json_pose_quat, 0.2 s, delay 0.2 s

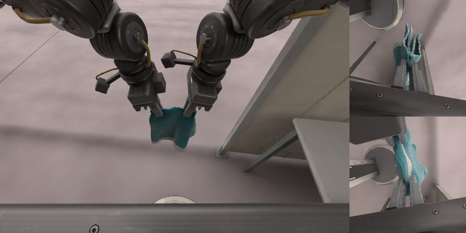R 381 -38 1105, 0 23 -97, 100 1 0, 10. L 380 45 1105, -1 -23 -97, 100 -1 -1, 8. Base. Head 0 55. Camera 125 -1 1440, 57 0 -82, 0 -100 0
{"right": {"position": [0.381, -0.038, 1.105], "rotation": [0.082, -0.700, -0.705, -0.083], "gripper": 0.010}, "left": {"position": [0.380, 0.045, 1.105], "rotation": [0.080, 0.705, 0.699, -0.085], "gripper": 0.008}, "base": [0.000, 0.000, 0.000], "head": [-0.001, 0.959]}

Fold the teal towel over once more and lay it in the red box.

{"right": {"position": [0.380, -0.036, 1.106], "rotation": [0.080, -0.701, -0.704, -0.084], "gripper": 0.006}, "left": {"position": [0.378, 0.046, 1.106], "rotation": [0.081, 0.707, 0.698, -0.085], "gripper": 0.004}, "base": [0.016, 0.000, -0.015]}
